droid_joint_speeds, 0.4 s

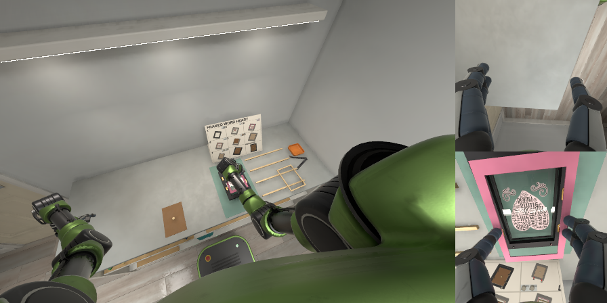R joints -10 6 75 -40 -84 -75, 507 -216 81, 8 1 -100, -4 100 1, 100, tips 0 -58 145, 12 59 146, -12 59 146. L joints 41 33 50 -27 -113 -45, 442 596 164, 0 0 -100, -100 0 0, 126, tips 0 75 145, 12 -74 147, -12 -74 147. Torso joints 845. Base. Head -20 55. Camera 102 -18 1018, 54 -20 -82, -34 -94 0

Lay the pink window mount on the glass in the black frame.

[0.00, 0.06, -0.23, -0.02, 0.14, 0.11, 0.32, 0.000, 0.000, 0.000, 0.000, 0.000, 0.000, 0.000, 0.000, 0.000, 0.01, 0.02, -0.04, 0.00, 0.02, 0.00, 0.00, 0.000, 0.000, 0.000, 0.000, 0.000, 0.000, 0.000, 0.000, 0.000, 0.000, 0.000, -0.001, -0.001, 0.00, 0.00]
